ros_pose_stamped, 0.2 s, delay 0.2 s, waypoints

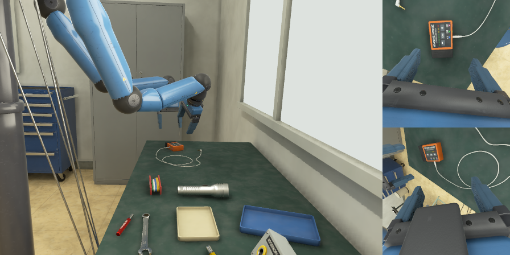R 551 -67 169, 6 56 -82, -5 -82 -57, 94. L 594 133 115, -5 -20 -98, -95 30 -2, 94. Base. Camera -137 -1076 400, 57 80 -20, 82 -58 3
right_pose: {position: {x: 0.5513, y: -0.0671, z: 0.1691}, orientation: {x: -0.954, y: 0.035, z: -0.020, w: 0.296}}
right_gripper: {position: 0.0940}
left_pose: {position: {x: 0.5942, y: 0.1327, z: 0.1154}, orientation: {x: 0.589, y: -0.802, z: 0.069, w: 0.079}}
left_gripper: {position: 0.0940}
base: {forward: 0.0000, left: 0.0000, turn_left: 0.000}

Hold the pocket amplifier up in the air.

right_pose: {position: {x: 0.5502, y: -0.0626, z: 0.1694}, orientation: {x: -0.953, y: 0.035, z: -0.020, w: 0.299}}
left_pose: {position: {x: 0.6054, y: 0.1543, z: 0.0982}, orientation: {x: 0.668, y: -0.734, z: 0.080, w: 0.087}}
base: {forward: -0.0001, left: -0.0002, turn_left: 0.000}
